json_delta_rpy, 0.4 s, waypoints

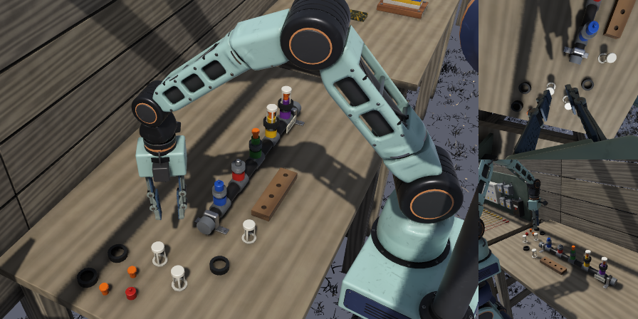R 508 155 149, 0 0 -100, -81 -58 0, 37. Base. Camera -74 765 1004, 41 -63 -65, -84 -54 -1

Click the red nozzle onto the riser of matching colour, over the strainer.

{"arm": {"position": {"x": 6.5, "y": 131.1, "z": -59.4}, "rotation": {"roll": 0.1, "pitch": -0.3, "yaw": 9.7}}, "base": {"forward": 0.0, "left": -0.1, "turn_left": 0.0}}
